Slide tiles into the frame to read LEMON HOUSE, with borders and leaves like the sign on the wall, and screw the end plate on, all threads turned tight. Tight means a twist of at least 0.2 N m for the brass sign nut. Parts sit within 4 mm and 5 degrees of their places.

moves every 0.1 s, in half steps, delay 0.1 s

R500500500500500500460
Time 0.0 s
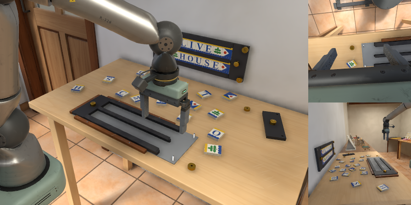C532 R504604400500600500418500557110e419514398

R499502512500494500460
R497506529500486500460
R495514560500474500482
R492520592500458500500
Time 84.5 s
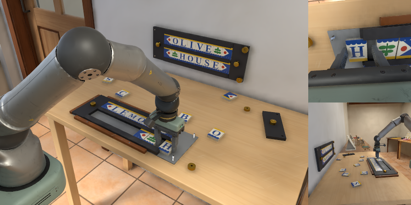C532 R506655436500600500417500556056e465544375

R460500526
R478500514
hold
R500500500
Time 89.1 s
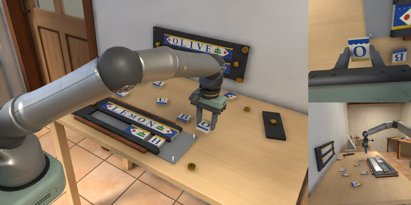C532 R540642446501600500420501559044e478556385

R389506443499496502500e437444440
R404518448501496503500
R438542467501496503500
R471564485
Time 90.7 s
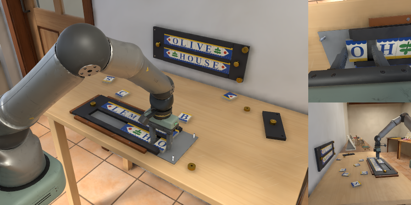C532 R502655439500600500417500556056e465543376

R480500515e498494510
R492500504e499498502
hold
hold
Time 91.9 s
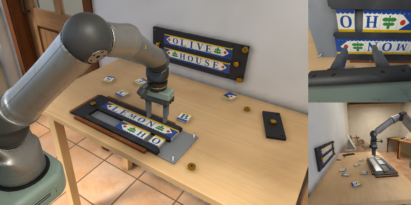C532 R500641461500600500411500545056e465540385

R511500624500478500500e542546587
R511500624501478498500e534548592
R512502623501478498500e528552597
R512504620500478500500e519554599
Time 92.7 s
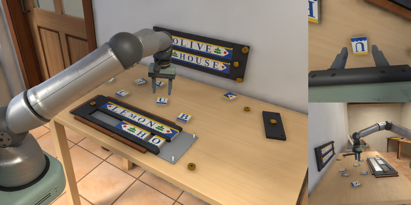C532 R504645511500600500401500516056e477563426

R502522504
hold
hold
hold
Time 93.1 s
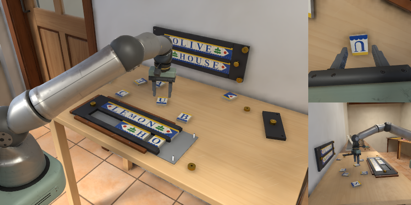C532 R504649512500600500401500515056e478566429

R502514501
R502528501
R500534500
R500532500500498500500
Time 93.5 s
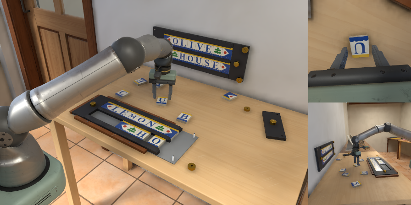C532 R504653512500600500401500515056e478567429

R500518500
R500506500
hold
hold
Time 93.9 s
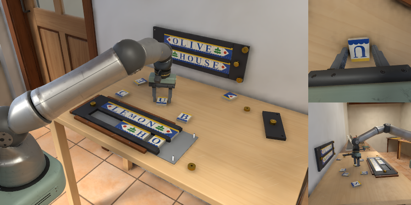C532 R504656512500600500401500514056e479569430

R500500500500500500460
R500498500500500500460
R500500500500500500460
R500500500500500500490
R500496500500500500490
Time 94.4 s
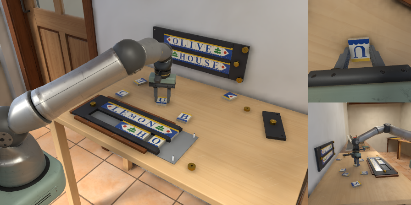C532 R504657512500600500401500514044e479569430

R500478500500500500490e501496496
R501458496500502500500
R503438475500504500500
R505430450500508500500
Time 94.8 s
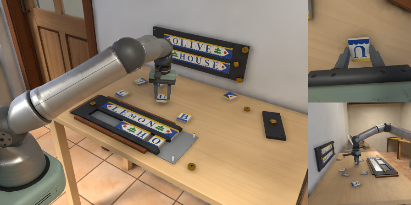C532 R504650511500600500401500515044e479567429

R510452412499514502500e494448421
R510482383499518502500e496452400
R512496370500520500500e488454394
R512498367500522500500e481458397
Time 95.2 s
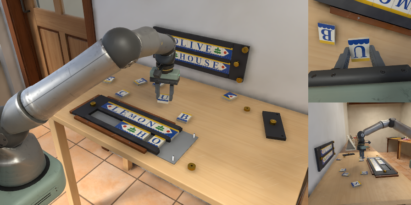C532 R507642490501600500404501526044e477556412

R512500367499522502500
R513500368499520502500
R513500368499520502500
R513500368500522500500e462474415
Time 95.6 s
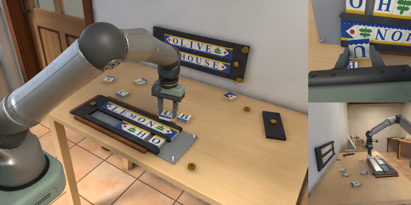C532 R509642460500600500409500542044e471546390

R514506374500520500500
R513516387499518502500
R507540427499512502500
R502564465500506500500e516524484
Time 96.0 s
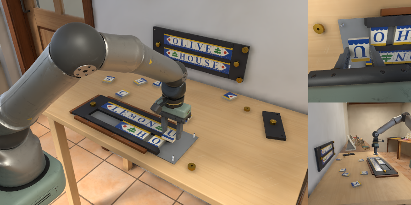C532 R512644434500600500416500555044e463542373

R501558488e522526496
R499538497e516516501
R500518500
hold
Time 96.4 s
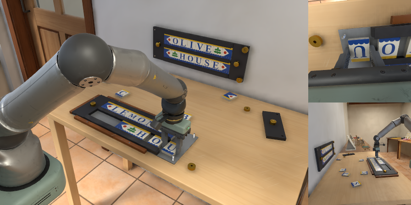C532 R512655431500600500417500556044e467546371

hold
R485500511500500500512
R467498523
R453498533
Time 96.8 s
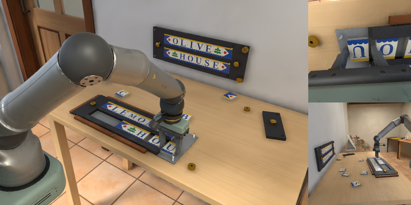C532 R510656433500600500417500556056e467546372

R448500537e492484522
R451500532e495488518
R463500525e494490515
R480500515
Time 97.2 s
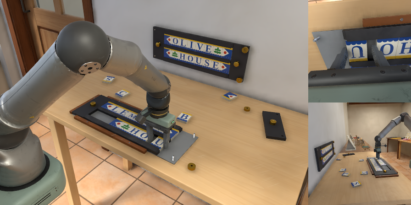C532 R500655440500600500417500556056e465542377

R492500504
hold
hold
R500480500
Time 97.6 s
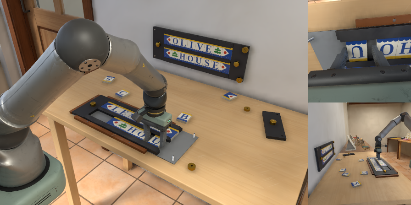C532 R498655441500600500417500556056e464541378

R498458503500498500500
R491440520500484500500
R479438544500464500500
R462458576500436500500e512506521
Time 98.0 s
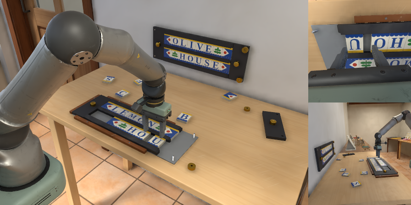C532 R496645445500600500412500548056e460538378

R448484603500414500500e541528538
R444498617500406500500e551538557
R440500619500404500500e549542570
R441502617500404500500e547546579
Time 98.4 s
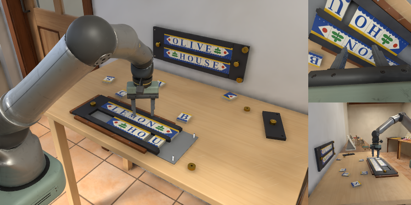C532 R485641467500600500401500484056e466542386

R442502615500404500500e542548587
R441500617500404500500e534550594
R440500619500404500500e525552600
R441500617500404500500e516552603
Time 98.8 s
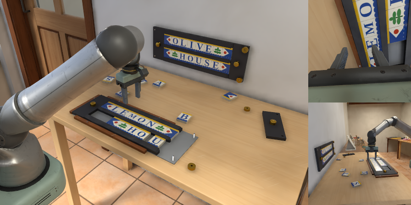C532 R471641494500600500439500421056e476552405

R442500615503406499500e505552605
R440500614503404499500e494552608
R439500616500404500500e483554610
R441500617500404500500e469554615
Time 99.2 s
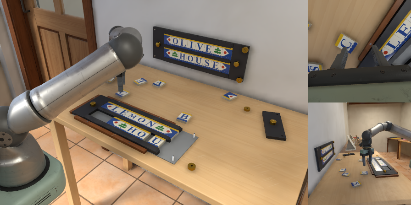C532 R458641520500600500509500400056e477564430

R441502617503404499500e457550611
R441500617503404499500e444548609
R443502614501406498500e432548606
R449510606501414498500e427546595
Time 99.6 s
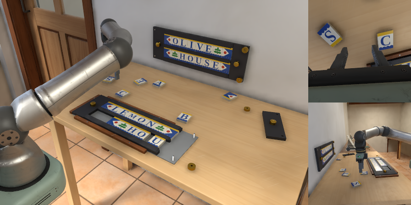C532 R444641546500600499574500433056e467576455

R457520587503428499500e431544581
R474532555502454501500
R491538523503480499500
R501522506
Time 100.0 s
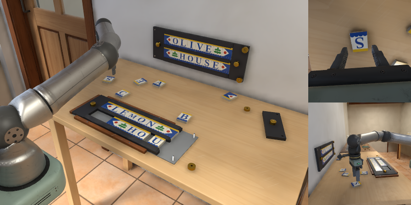C532 R436647562500600499596500473056e453586473

R502506501
R502500501500500500500
hold
hold
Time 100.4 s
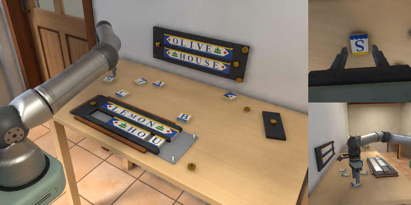C532 R436649562500600500596500474056e453588473

R500514500
R500528500
R500534500
R502530501
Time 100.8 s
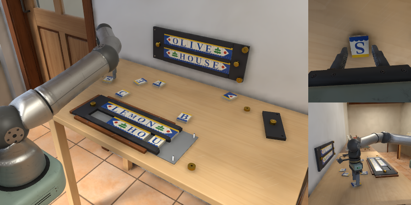C532 R436653562500600500596500474056e453589473

R502520501
hold
hold
hold
R500500500500500500460
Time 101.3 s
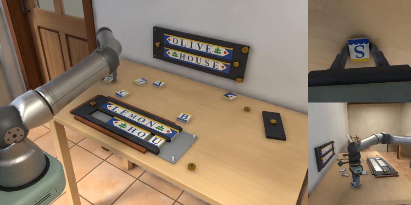C532 R436657562500600500596500474056e453591474

R500500500500500500460
R500500500500500500460
R500500500500500500490
R500496500500500500490
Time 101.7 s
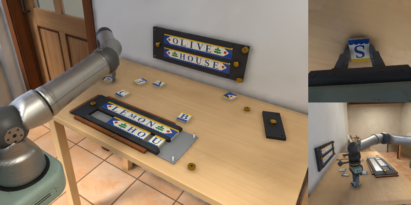C532 R436657562500600500596500474044e453591474

R500480500500500500490
R502460497500502500500
R511438481500514500500e515470481
R523430460500530500500
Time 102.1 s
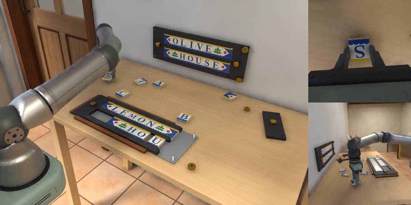C532 R437650561500600500596500472044e453588473

R543452428500554500500
R557480401499574502500
R565494389499584502500e575460396
R564500386499586502500e565462392
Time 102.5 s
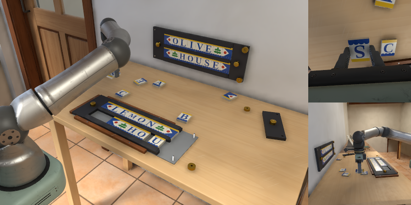C532 R447641544500600501573500432044e465578458

R565502385499588502500e552458390
R567500386499588502500e539456388
R567500386499586502500e527456390
R567500386497586501500e517456390
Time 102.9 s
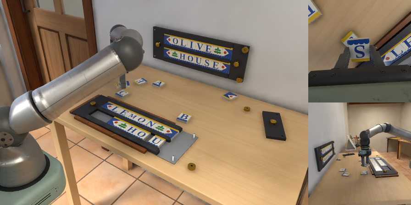C532 R462641519500600501515501401044e477568434

R567500386497586501500e506456392
R564500386499586502500e498456394
R564500386500586500500e489458397
R566500387500586500500e480460403
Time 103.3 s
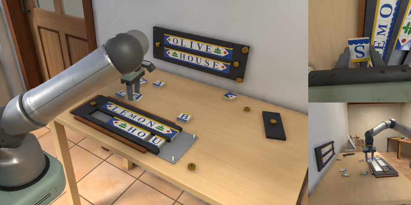C532 R476641493500600500450500414044e479558409

R566500387499586502500e473462409
R566500387499586502500e469464418
R566500387498586499500e465466424
R566500387498586499500e463470431
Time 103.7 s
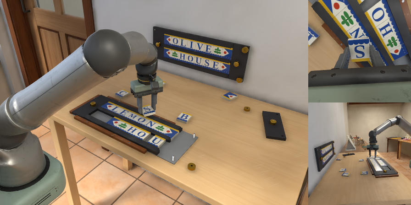C532 R491642468500600500407500464044e473549388

R564500386500584500500e462474439
R565500389500584500500e463476448
R560506396500580500500e472484459
R554516408500570500500e482494470
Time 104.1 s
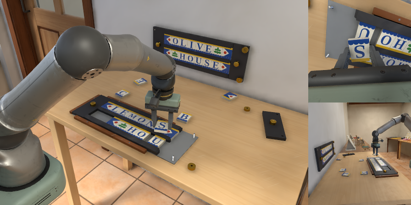C532 R506642443500600500404500529044e465543374

R535542439499546502500e503510485
R517562473498520499500e523524499
R506558492498506499500
R500536500
